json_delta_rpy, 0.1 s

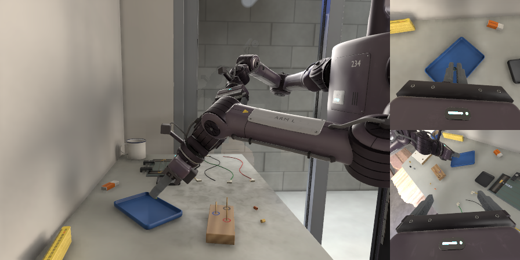R 462 -166 224, 36 66 -66, 73 -64 -24, 110. L 678 102 58, 64 -12 -76, -19 -98 0, 7. Camera 614 761 330, -5 -98 -17, -100 5 1

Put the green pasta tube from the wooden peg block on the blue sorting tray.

{"left": {"position": {"x": 3.0, "y": -0.8, "z": -8.2}, "grip": 0.05}}
